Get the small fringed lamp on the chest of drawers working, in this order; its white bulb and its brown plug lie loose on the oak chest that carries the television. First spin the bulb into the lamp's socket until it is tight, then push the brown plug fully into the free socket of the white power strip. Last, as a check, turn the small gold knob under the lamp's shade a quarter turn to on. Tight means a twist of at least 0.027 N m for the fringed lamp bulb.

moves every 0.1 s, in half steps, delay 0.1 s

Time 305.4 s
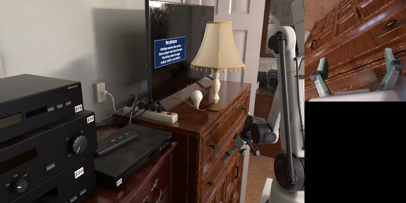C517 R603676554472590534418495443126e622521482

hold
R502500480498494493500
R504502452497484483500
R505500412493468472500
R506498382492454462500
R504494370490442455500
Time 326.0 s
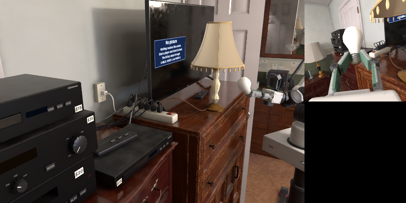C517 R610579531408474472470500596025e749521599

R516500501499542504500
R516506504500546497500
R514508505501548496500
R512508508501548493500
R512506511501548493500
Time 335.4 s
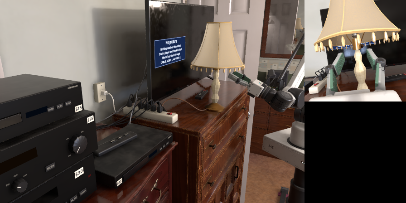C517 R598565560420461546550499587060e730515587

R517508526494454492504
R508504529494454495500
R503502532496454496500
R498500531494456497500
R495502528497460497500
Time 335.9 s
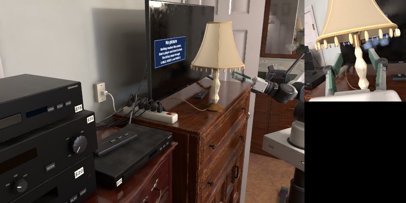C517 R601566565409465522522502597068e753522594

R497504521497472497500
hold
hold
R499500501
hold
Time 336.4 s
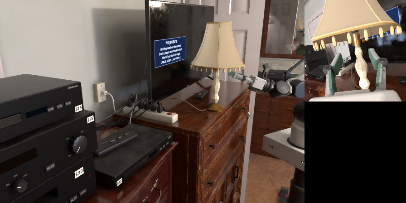C517 R600566569406467505504503600068e766527586

hold
R485492502499492504509
R469488504495484509500
R454484509492478512519
R445480509489474515500
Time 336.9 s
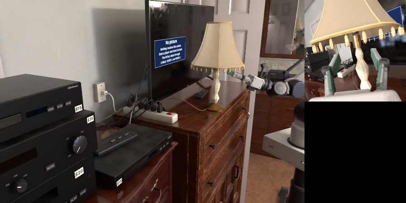C517 R598565569407464501499505600078e763525583

R444474511486470517507
R444468508485468522500
R442464506485466525500
R451456506485466527500
R458452507484468529500
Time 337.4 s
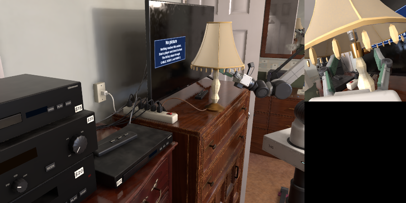C517 R586559571414451486477512596090e739516575

R468448505483468530500
R476446505481470529500
R486444503480470528500
R496442499480470528489
R501442493477470528500
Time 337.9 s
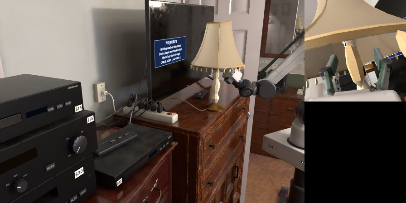C517 R580548573430432476453517587090e718513575

R503444491478470526479
R501446490477468522500
R503450494479466519500
R500456497481466512500
R496464504486468506500
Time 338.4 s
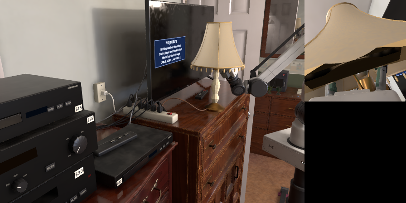C517 R581536571450418473430521569068e709513577

R497476506492478503500
hold
hold
hold
hold
R500500500500500500484
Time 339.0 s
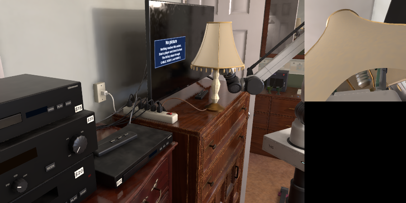C517 R580533572454416472424522561068e708513577

hold
hold
hold
hold
hold
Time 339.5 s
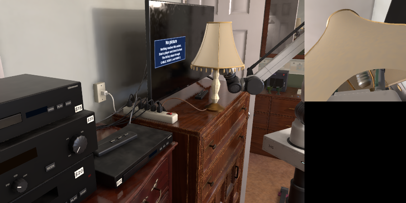C517 R580533571454416472424522561056e708513577

R499502501499506499495
R499502499499518499500
R499502499499528499500
R500502500499536499500
R500502500499538499500
R500502500499538499500
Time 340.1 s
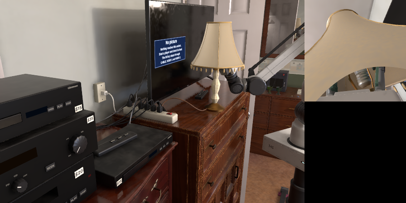C517 R580533571451416478432522570056e710513576

R500502500499536499500
R500502500499536499500
R500502500499536499500
R500502500499536499500
R500502500499536499500
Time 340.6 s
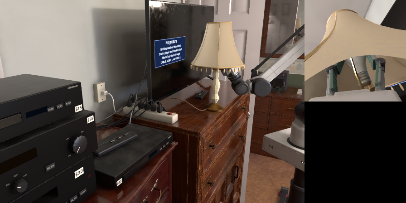C517 R580533571447416492453522585056e713513576

R500502500499536499500
R500502500500538500500
R500502500499538499500
R500502500499532499500
hold
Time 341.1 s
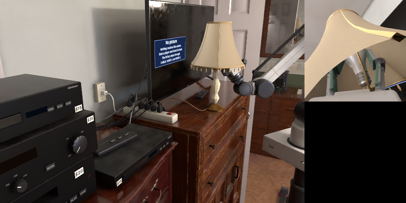C517 R580533571446416506477522595056e713513576

R500502500500508500510
hold
hold
hold
R500498500500494500500
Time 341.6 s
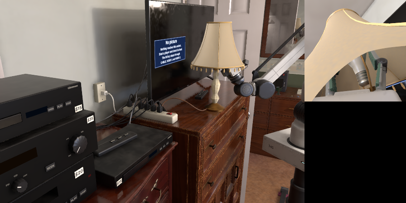C517 R580533571447416511485522596067e712513576

R500498500500484500500
R500498500500474500500
R500500500500470500500
R500500500500464500500
R499500501500460500500
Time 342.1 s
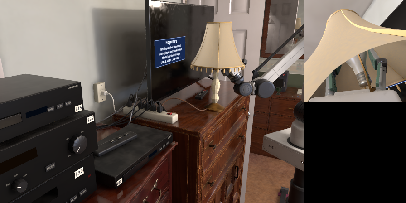C517 R580533571446416505474522594067e713513576

R501500501500454500500
R500500503500450500500
R500500500500450500500
R499500501500450500500
R499500499500450500500
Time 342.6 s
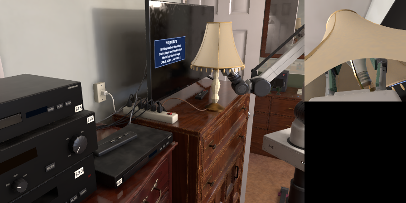C517 R580533571447416488446522581067e712513576

R499500501500450500500
R500500500500452500500
R500500500500456500500
R500500500500462500500
R499500501500466500500
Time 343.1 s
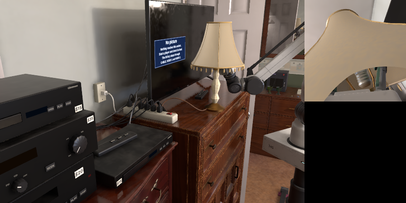C517 R580533571454416471422522558067e707513577

R500500500500472500500
R500500500
hold
hold
hold
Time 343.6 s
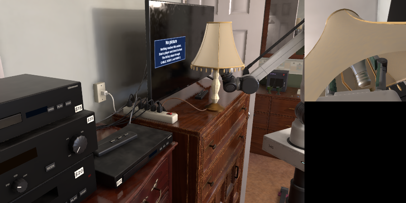C517 R580533571460416463413522543067e703513578

hold
R501500501500500500486
R501500501500504500500
R501500501500520500500
R500500500500544500500
R500500500500568500500
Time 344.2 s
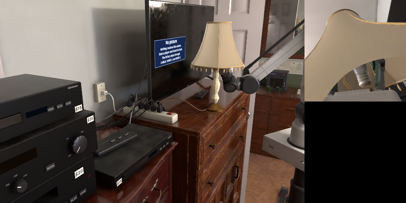C517 R580533572459416464414522546055e704513578

R501500499500586500500
R501500499500594500500
R500502497500596497500
R499502499500588497500
R499502499500576497500
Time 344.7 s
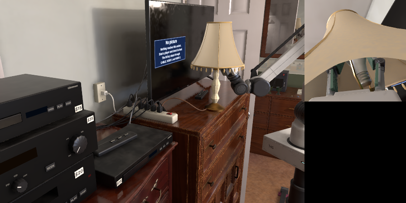C517 R581533571447416492452522585054e712513576

R500502500501552499500
R500502500500528500513
hold
hold
hold
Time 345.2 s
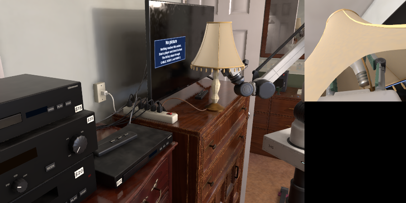C517 R580533571447416511485522596068e712513576

R500500500500498500500
R499498501500482500500
R500498500500460500500
R501498501500434500500
R501500501500418500500
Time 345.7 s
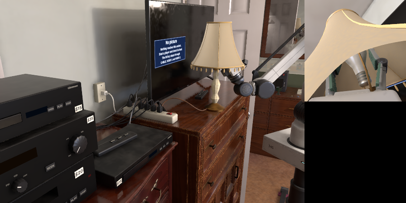C517 R580533571446416507477522595068e712513576

R499500501500406500500
R499500501501402499500
R497502503501408499500
R499502501501420499500
R499502501500444500500
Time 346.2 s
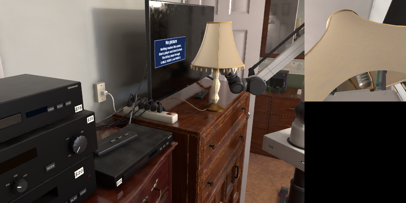C517 R580532572453416474426522563068e709513577

R499502499500468500485
hold
R501500499
hold
R500500500500502500500
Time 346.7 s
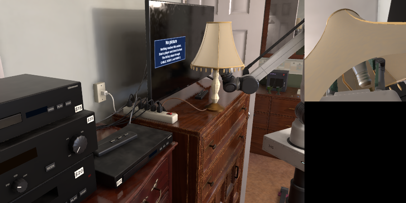C517 R580533572460416462412522543054e703513578

R499500501500518500500
R500498500500540500500
R500498500500564500500
R501500499500584500500
R501500499500594500500
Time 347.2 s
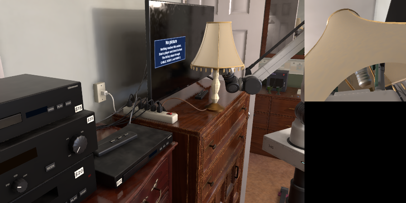C517 R580533572455416470421522558054e707513577

R501500499499596499500
R499500499499590499500
R499500499499580499500
R499500499500558497500
R500500500500532497513
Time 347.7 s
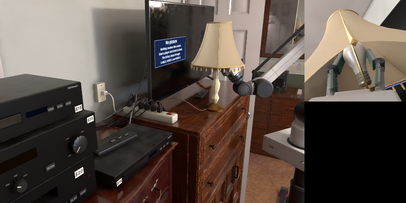C517 R580533571446416503472522593054e712513576

hold
hold
R500500500
hold
R500500500500484500500
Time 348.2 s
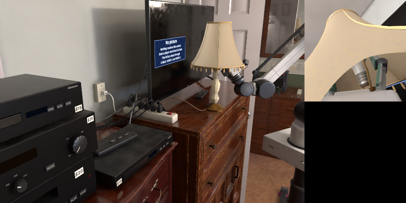C517 R580533571446416511485522596067e712513576

R500498500500464500500
R500498503499440501500
R500498503500422500500
R499500501500408500500
R499502501500402500500
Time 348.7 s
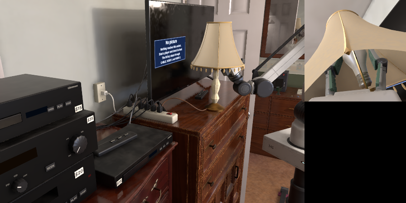C517 R580532571446416496459522589067e713513576

R499502501500406500500
R497502500501416499500
R499502499501438499500
hold
hold
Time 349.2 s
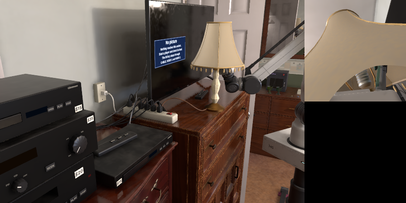C517 R580533572458416465416522549067e705513577

R500500500500496500500
R501500501
hold
hold
R500500500500500500485
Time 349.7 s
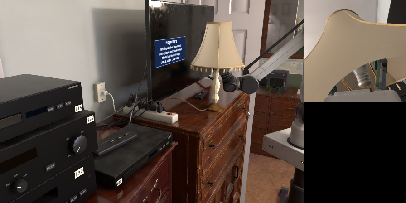C517 R580533572460416462413522543067e703513578

hold
R499498499500504500500
R500500500500522500500
R500500500500544500500
R501500499499570501500
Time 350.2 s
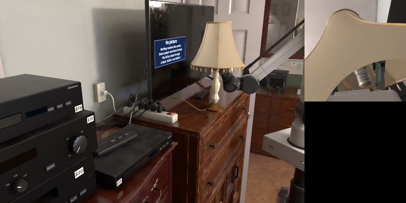C517 R580533572459416464414522546056e704513578

R500500497500586500500
R499500499500594500500
R501500499499594499500
R499500499499588499500
R499500499499576499500
